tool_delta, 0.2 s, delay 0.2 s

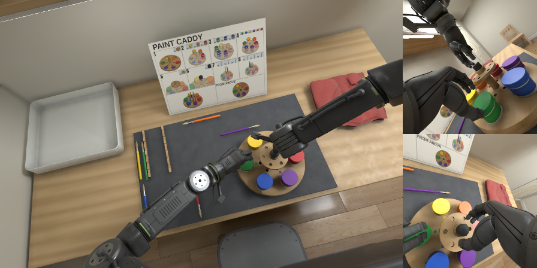R 170 742 259, -13 96 -23, 50 26 83, 43, tips 11 11 104, 21 66 105, 6 67 105, -8 33 52, -18 33 47. L 75 792 240, 46 83 32, -68 56 -47, 40, tips 12 -2 105, 20 -55 105, 5 -55 105, -8 -34 55, -18 -33 50. Base. Camera 894, -8 91 40, 100 9 0

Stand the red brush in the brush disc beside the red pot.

R500496489500500500499t501501500i499500500m500501500r500500503l500500501 L492558445477505515482t501481500i500500500m500500500r500500500l500500500 B500500500
